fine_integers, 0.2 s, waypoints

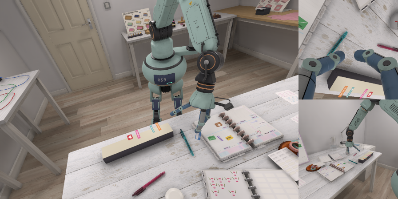R 549 123 886, 33 -19 -93, 40 -86 32, 82, tips 0 -15 149, 16 10 149, -98 57 127. Base. Camera 942 23 1353, -78 -14 -62, -6 99 -14
54870,12276,88568,27680,6581,4059,8178,0,-1477,14934,1619,1008,14899,-9752,5674,12684,0,0,0

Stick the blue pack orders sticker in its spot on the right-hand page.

55204,16930,87683,28131,3696,3418,7932,0,-1035,14846,1622,1020,14827,-9769,5685,12664,-3,15,0
